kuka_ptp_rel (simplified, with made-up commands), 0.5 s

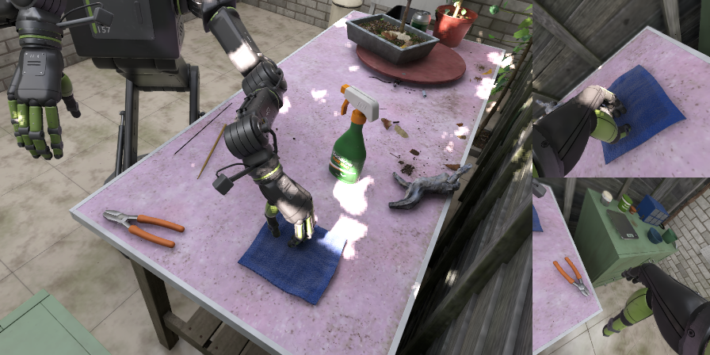R joints 96 16 -77 89 -120 93 -111, 546 -2 201, 0 0 -100, 100 0 0, 96, tips 15 -12 123, 21 106 124, 4 106 125, -13 107 122, -28 104 102. L joints 60 31 -39 61 15 -89 65, 647 398 17, 1 0 -100, -56 -83 -1, 21, tips 15 -30 124, 21 -66 125, 4 -66 125, -12 -66 122, -27 -68 109. Torso joints 273. Camera 1092 301 609, -72 8 -69, 6 100 6

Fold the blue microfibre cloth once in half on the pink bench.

L: PTP_REL {A1 -5.31, A2 2.65, A3 1.08, A4 13.03, A5 0.16, A6 -7.07, A7 3.95}
L: GRIP(22.5)
L: SET_thumb({thumb_x -0.6, thumb_y 1.0, thumb_z 0.3})
L: SET_index({index_x 0.0, index_y 0.0, index_z 1.0})
L: SET_middle({middle_x 0.0, middle_y 0.0, middle_z 0.9})
